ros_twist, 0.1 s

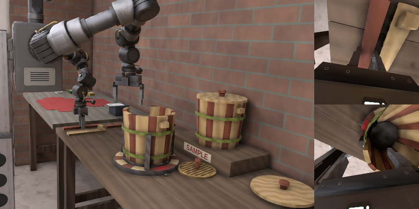R 414 -194 1049, 2 1 -100, 74 -67 1, 110. L 317 295 808, 7 0 -100, 10 -100 0, 32. Base. Camera -69 -1456 1311, 44 88 -20, 90 -44 6

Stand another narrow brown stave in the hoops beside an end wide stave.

right_twist: {linear: {x: 0.122, y: 0.130, z: 0.172}, angular: {x: 0.67, y: 0.44, z: -0.54}}
right_gripper: {position: 0.110}
left_twist: {linear: {x: 0.032, y: -0.040, z: 0.171}, angular: {x: -0.10, y: -0.11, z: -0.26}}
left_gripper: {position: 0.022}
cmd_vel: {linear: {x: 0.000, y: 0.000}, angular: {z: 0.00}}
